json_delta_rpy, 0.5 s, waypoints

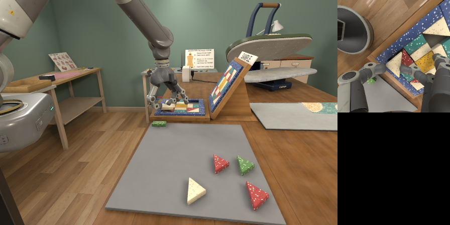R 584 190 52, 2 1 -100, 93 38 2, 31, tips 0 -30 158, 30 106 170, 0 24 160, -30 105 171. Base. Camera 365 -609 340, 26 89 -36, 95 -30 -4

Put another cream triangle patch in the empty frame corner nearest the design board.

{"arm": {"position": {"x": 0.5, "y": 4.9, "z": -3.4}, "rotation": {"roll": 0.0, "pitch": -0.1, "yaw": -1.6}, "grip": 0.10, "thumb": {"thumb_x": 0.0, "thumb_y": 2.1, "thumb_z": -1.4}, "index": {"index_x": 0.0, "index_y": -0.1, "index_z": 0.1}, "middle": {"middle_x": 0.0, "middle_y": -3.9, "middle_z": -1.9}, "ring": {"ring_x": 0.0, "ring_y": 0.8, "ring_z": -0.3}}, "base": {"forward": 0.2, "left": 0.0, "turn_left": 0.0}}
